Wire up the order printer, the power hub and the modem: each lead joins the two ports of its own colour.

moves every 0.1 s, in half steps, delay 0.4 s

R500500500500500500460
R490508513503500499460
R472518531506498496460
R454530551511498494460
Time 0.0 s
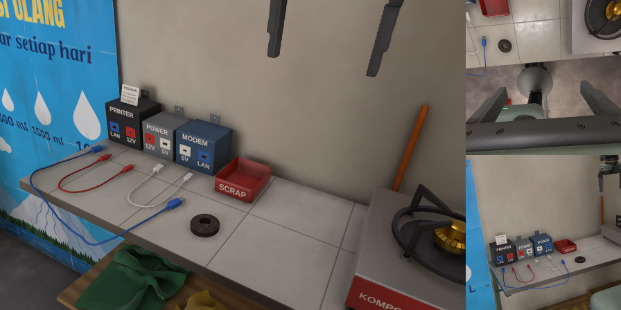C529 R526523353500600500588500453110e461471291

R443540566514498493500
R439546573514498493500
R439550573516498494500
R441554569517496492500
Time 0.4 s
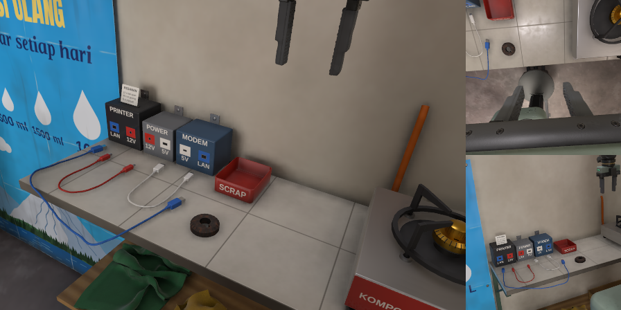C529 R522526357502600503589500454043e459470290

R442556568517496492500
R443560566516498494500
R446566563516498494500
R450570560517496492500
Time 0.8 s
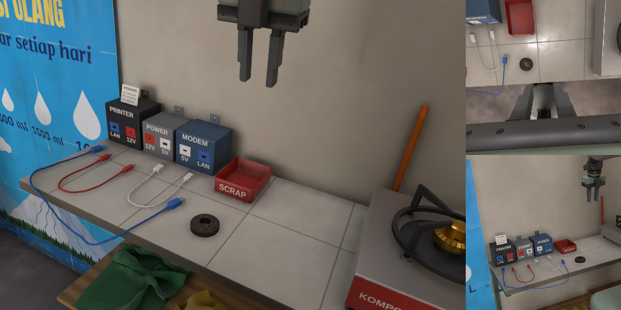C529 R509537373507599515589501455031e456470290

R450572559517496492500
R454576556516498494500
R457580553514498493500
R462584548515498492500
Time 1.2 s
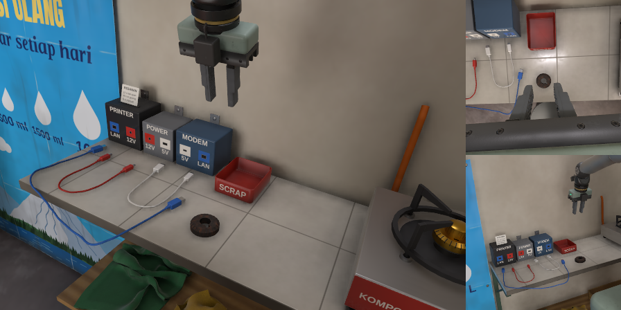C529 R496551388512596527590501457031e455470292

R464586545517498492500
R467588542517496492500
R468592540517496492500
R473582534514498493500
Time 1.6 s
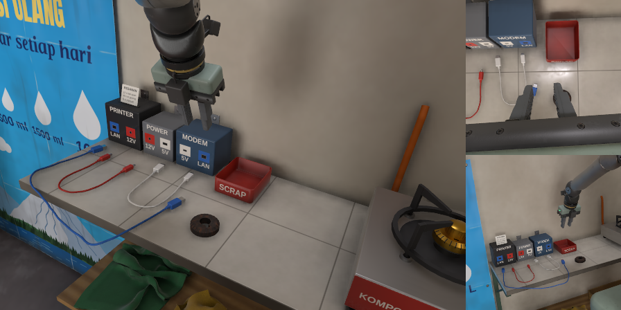C529 R486568401517591538591500459031e457472300

R481562522511498496500
R487544514508498497500
R495522506
hold
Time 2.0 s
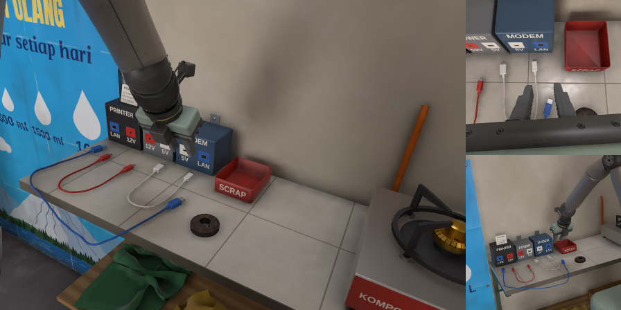C529 R480586409520585548592500461031e457476314

hold
hold
R507508523
R515518547501500498500
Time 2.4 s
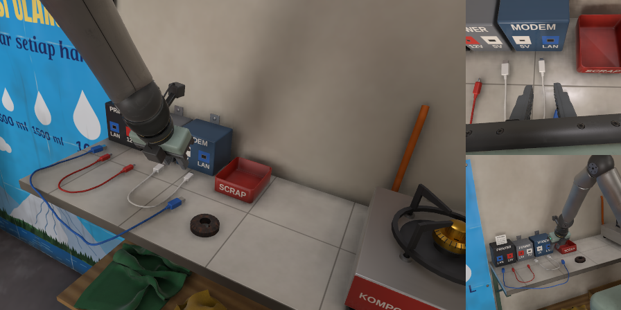C529 R476596413521582553593501462031e446480324

R521534563
R520546565
R518556546
R508560521
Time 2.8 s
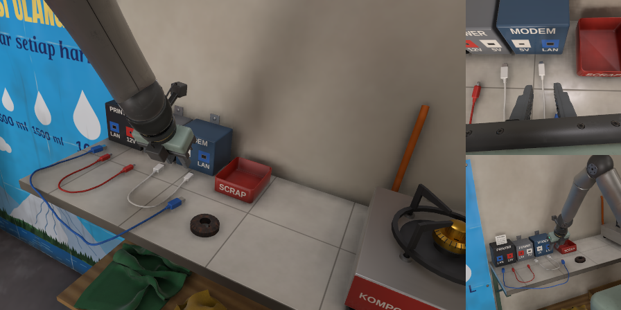C529 R477597414521582553593500462031e446481326

R501544507
R501526503
hold
R500504500
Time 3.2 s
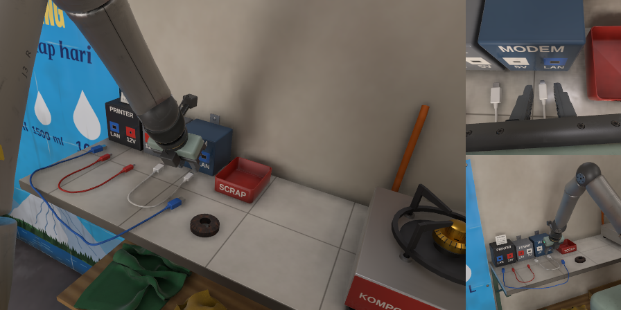C529 R482607427522582553593500462031e449490340

hold
R500500500500500500470
hold
hold
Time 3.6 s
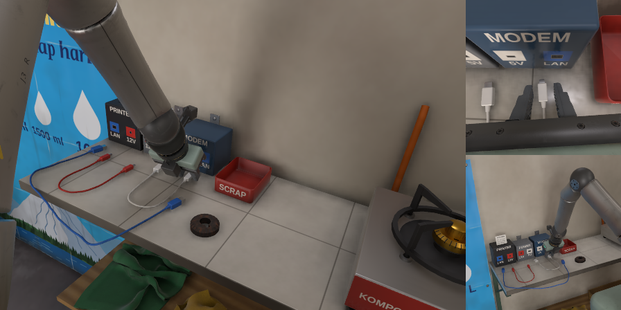C529 R482614428522582553593500462031e445495345

hold
hold
hold
R498486499
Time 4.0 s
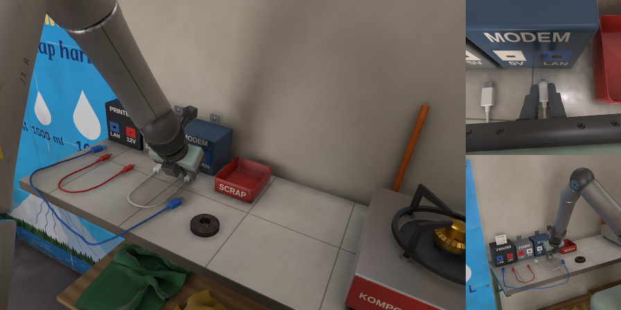C529 R482614428522582553593500462013e445495345

R497468501
R486454507500508500500
R474450514500514500500
R462464520498514499500e485490489
R466482526500510500500e487502500
R482496525
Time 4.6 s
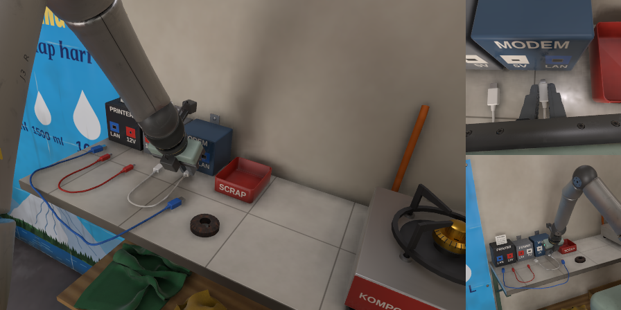C529 R482609428523582553592500461013e447493343

R499500517500502500500
hold
R501500503
hold
